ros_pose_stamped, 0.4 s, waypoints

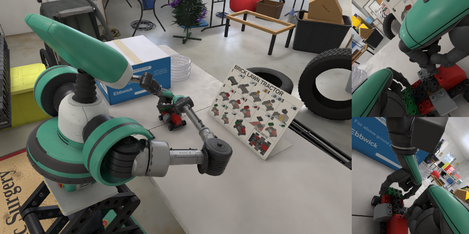R 560 101 825, 18 25 -95, 53 79 31, 0, tips 21 44 80, 17 47 124, 7 44 74, -10 40 66, -22 39 60. L 563 181 793, 0 0 -100, -99 14 0, 39, tips 15 -10 124, 15 -82 125, 6 -45 63, -10 -43 56, -22 -42 51. Base. Camera -144 -707 1629, 52 60 -62, 76 -65 1
right_pose: {position: {x: 0.5600, y: 0.1014, z: 0.8246}, orientation: {x: 0.291, y: 0.944, z: 0.149, w: 0.049}}
right_gripper: {position: 0.0000}
right_thumb: {thumb_x: 0.0207, thumb_y: 0.0442, thumb_z: 0.0802}
right_index: {index_x: 0.0173, index_y: 0.0471, index_z: 0.1243}
right_middle: {middle_x: 0.0066, middle_y: 0.0440, middle_z: 0.0744}
right_ring: {ring_x: -0.0103, ring_y: 0.0399, ring_z: 0.0663}
right_little: {little_x: -0.0222, little_y: 0.0389, little_z: 0.0600}
left_pose: {position: {x: 0.5633, y: 0.1815, z: 0.7935}, orientation: {x: -0.658, y: 0.753, z: 0.001, w: 0.002}}
left_gripper: {position: 0.0386}
left_thumb: {thumb_x: 0.0146, thumb_y: -0.0097, thumb_z: 0.1244}
left_index: {index_x: 0.0146, index_y: -0.0818, index_z: 0.1253}
left_middle: {middle_x: 0.0062, middle_y: -0.0446, middle_z: 0.0628}
left_ring: {ring_x: -0.0102, ring_y: -0.0426, ring_z: 0.0557}
left_little: {little_x: -0.0220, little_y: -0.0421, little_z: 0.0511}
base: {forward: 0.0000, left: 0.0000, turn_left: 0.000}

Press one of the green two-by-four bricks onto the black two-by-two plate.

right_pose: {position: {x: 0.5607, y: 0.1013, z: 0.8183}, orientation: {x: 0.292, y: 0.944, z: 0.146, w: 0.048}}
right_gripper: {position: 0.0001}
right_thumb: {thumb_x: 0.0207, thumb_y: 0.0443, thumb_z: 0.0799}
right_index: {index_x: 0.0172, index_y: 0.0485, index_z: 0.1246}
right_middle: {middle_x: 0.0066, middle_y: 0.0440, middle_z: 0.0743}
right_ring: {ring_x: -0.0104, ring_y: 0.0399, ring_z: 0.0662}
right_little: {little_x: -0.0220, little_y: 0.0385, little_z: 0.0602}
left_pose: {position: {x: 0.5633, y: 0.1820, z: 0.7816}, orientation: {x: -0.657, y: 0.754, z: 0.001, w: -0.002}}
left_gripper: {position: 0.0236}
left_thumb: {thumb_x: 0.0159, thumb_y: -0.0391, thumb_z: 0.1194}
left_index: {index_x: 0.0177, index_y: -0.0533, index_z: 0.1195}
left_middle: {middle_x: 0.0063, middle_y: -0.0446, middle_z: 0.0627}
left_ring: {ring_x: -0.0105, ring_y: -0.0421, ring_z: 0.0561}
left_little: {little_x: -0.0216, little_y: -0.0422, little_z: 0.0513}
base: {forward: -0.0001, left: 0.0000, turn_left: 0.000}
